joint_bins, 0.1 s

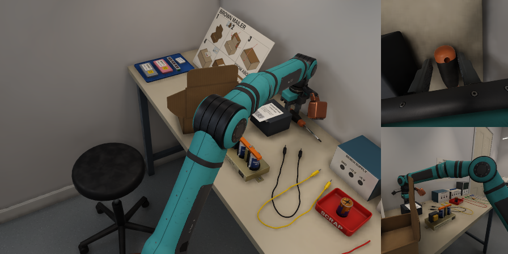R joints -47 30 74 0 76 114, 665 643 819, 0 0 -100, 92 39 0, 45. Base. Camera 160 -434 1703, 6 76 -65, 100 -8 0

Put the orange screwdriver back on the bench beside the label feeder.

128 128 126 128 130 128 103 128 128 128
